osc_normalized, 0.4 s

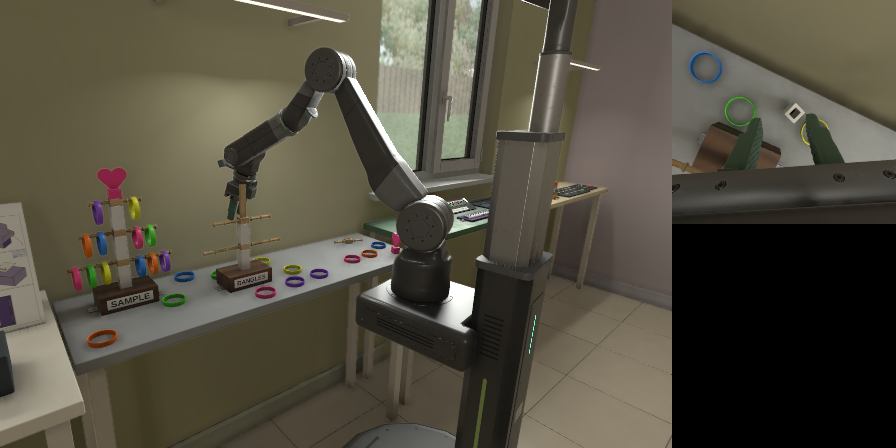R 689 106 193, 34 3 -94, 36 -93 10, 43. Base. Camera -394 853 522, 63 -73 -27, -75 -66 3

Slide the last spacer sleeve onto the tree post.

[0.030, -0.089, -0.226, 0.056, 0.047, 0.459, 0.21, 0.000, 0.000, 0.000]
